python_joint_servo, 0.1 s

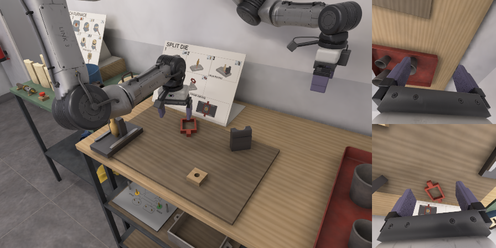R joints 21 17 -91 108 20 -91 -20, 169 15 148, 0 0 -100, -93 -37 0, 88. L joints 41 24 -43 77 42 -97 32, 578 210 284, 0 0 -100, 0 100 0, 94. Torso joints 632. Base. Camera 660 -568 633, -50 65 -57, 82 57 -6
right.servo_j([0.359, 0.290, -1.596, 1.886, 0.350, -1.586, -0.346])
right.gripper.move(0.088)
left.servo_j([0.722, 0.410, -0.751, 1.350, 0.740, -1.692, 0.555])
left.gripper.move(0.094)
torso.move(0.632)
base.move(0.000, 0.000, 0.000)

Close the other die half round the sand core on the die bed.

right.servo_j([0.460, 0.219, -1.560, 1.748, 0.459, -1.533, -0.506])
